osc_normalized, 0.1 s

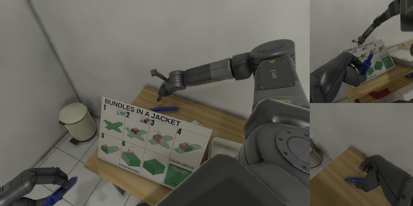R 507 -392 113, 18 33 -93, 66 -74 -14, 40, tips 15 19 124, 21 74 126, 4 74 125, -13 75 121, -27 76 110. L 286 113 235, -26 -59 -76, -39 79 -48, 17, tips 15 -30 124, 21 -62 125, 4 -62 125, -12 -57 122, -28 -59 109. Base. Head -36 48. Camera 69 -33 692, 53 -40 -75, -59 -81 1

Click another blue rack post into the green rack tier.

[-0.007, -0.006, -0.013, -0.073, 0.048, 0.029, 0.16, 0.000, 0.000, 0.000, 0.000, 0.000, 0.000, 0.000, 0.000, 0.000, 0.000, 0.000, 0.000, 0.000, 0.000, 0.000, 0.000, 0.000, 0.000, 0.000, 0.000, 0.000, 0.96, 0.000, 0.000, 0.000, 0.000, 0.000, 0.000, 0.000, 0.000, 0.000, 0.000, 0.000, 0.000, 0.000, 0.000, 0.000, 0.000, 0.000, 0.000, 0.000, 0.000]
